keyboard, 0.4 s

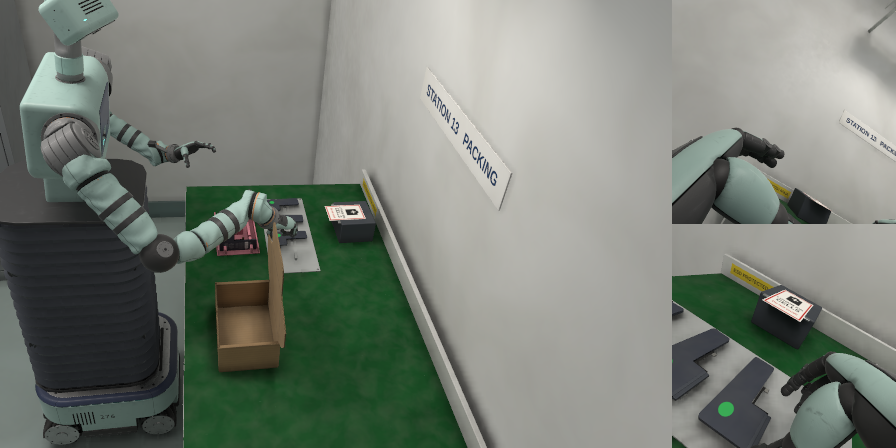R -45 1070 1365, -8 94 33, 98 1 21, 36, tips 13 6 104, 13 73 105, 5 37 62. L -345 1026 1695, 58 -4 -82, -73 42 -54, 81, tips 13 10 103, 18 -89 104, 3 -89 105. Base. Camera 1123, 6 59 80, 99 -11 0

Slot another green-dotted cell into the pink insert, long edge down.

R> f3 w1
